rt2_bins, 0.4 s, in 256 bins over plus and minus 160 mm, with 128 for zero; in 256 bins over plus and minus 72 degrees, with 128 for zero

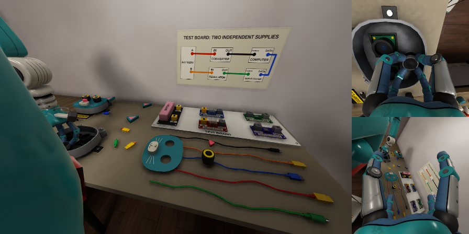R 288 -111 453, 1 98 -18, 99 -4 -11, 126, tips 0 -73 123, 72 0 123, 0 72 123, -72 0 123. L 74 515 40, -7 -6 -100, -19 -98 7, 28, tips 0 22 122, 21 0 123, 0 -19 122, -20 0 123. Base. Head 46 31. Camera 138 64 309, 60 61 -52, 72 -70 0

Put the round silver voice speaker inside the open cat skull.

0 128 128 128 128 128 128 0 128 128 128 128 128 128 128 128 128 128 128 128 128 128 128 128 128 128 185 128 135 130 140 127 132 127 118 131 118 127 132 128 128 128 128 128
